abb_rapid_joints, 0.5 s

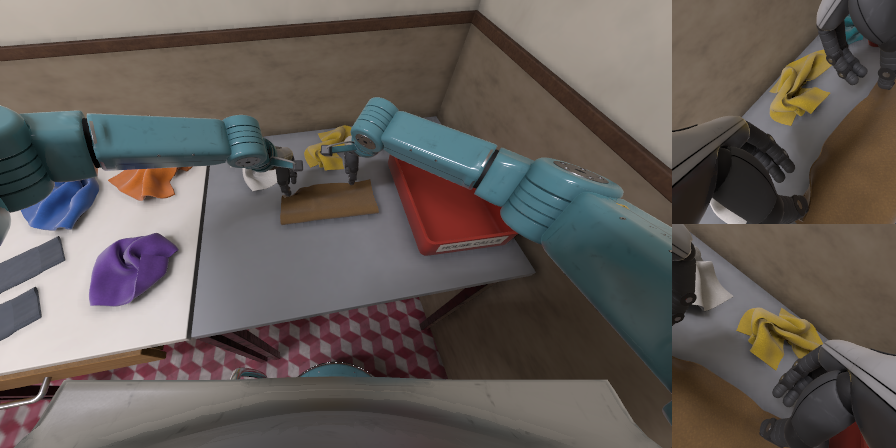R joints 73 13 -77 69 41 -68 57, 608 -39 66, -12 5 -99, 99 5 -11, 26, tips 15 26 125, 21 67 126, 4 68 125. L joints 91 30 -108 88 53 -50 75, 574 116 63, -10 -8 -99, -99 7 10, 27, tips 15 -26 124, 21 -68 125, 4 -68 125. Torso joints 294. Base. Head 0 57. Camera 143 0 555, 54 0 -84, 0 -100 0
T_ROB_R: MoveAbsJ [73.1,12.6,-76.8,69.2,41.4,-67.6,57.4], vmax, fine, tool0;
T_ROB_R: g_MoveTo 26.0;
T_ROB_R: Set_thumb [15.1,26.5,124.5];
T_ROB_R: Set_index [21.3,67.2,125.6];
T_ROB_R: Set_middle [3.8,67.7,125.3];
T_ROB_L: MoveAbsJ [91.0,29.7,-108.3,88.5,53.2,-50.4,75.1], vmax, fine, tool0;
T_ROB_L: g_MoveTo 27.2;
T_ROB_L: Set_thumb [15.1,-25.9,124.1];
T_ROB_L: Set_index [21.3,-68.3,125.2];
T_ROB_L: Set_middle [4.2,-67.9,125.2];
Set_torso [293.8];
Set_base [0.0,0.0,0.0];
Set_head [0.0,57.3];

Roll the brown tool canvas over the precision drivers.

T_ROB_R: MoveAbsJ [73.1,14.9,-76.9,75.3,36.7,-67.9,61.5], vmax, fine, tool0;
T_ROB_R: g_MoveTo 39.9;
T_ROB_R: Set_thumb [15.0,19.4,124.5];
T_ROB_R: Set_index [21.3,74.0,125.6];
T_ROB_R: Set_middle [3.8,74.2,125.4];
T_ROB_L: MoveAbsJ [93.1,31.6,-109.0,93.4,47.1,-51.4,80.5], vmax, fine, tool0;
T_ROB_L: g_MoveTo 40.3;
T_ROB_L: Set_thumb [15.1,-19.5,124.1];
T_ROB_L: Set_index [21.4,-74.1,125.2];
T_ROB_L: Set_middle [4.1,-74.2,125.2];
Set_torso [292.7];
Set_base [0.0,-0.1,0.0];
